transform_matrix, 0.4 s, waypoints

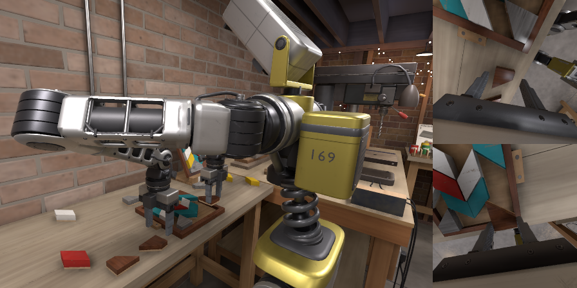R 325 -73 70, 0 0 -100, 2 -100 0, 49. L 325 180 63, 0 0 -100, -99 -15 0, 67. Base. Camera -163 552 439, 60 -77 -20, -78 -62 4
right matrix: 1.000 0.017 0.003 0.325 0.017 -1.000 -0.001 -0.073 0.003 0.001 -1.000 0.070; gripper: 0.049
left matrix: 0.146 -0.989 0.002 0.325 -0.989 -0.146 -0.004 0.180 0.004 -0.001 -1.000 0.063; gripper: 0.067
base: 0.000 0.000 0.000

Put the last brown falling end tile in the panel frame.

right matrix: 1.000 0.017 0.004 0.325 0.017 -1.000 0.000 -0.073 0.004 0.000 -1.000 0.070; gripper: 0.044
left matrix: 0.145 -0.989 0.000 0.326 -0.989 -0.145 -0.001 0.181 0.001 0.001 -1.000 0.062
base: 0.001 0.000 0.000
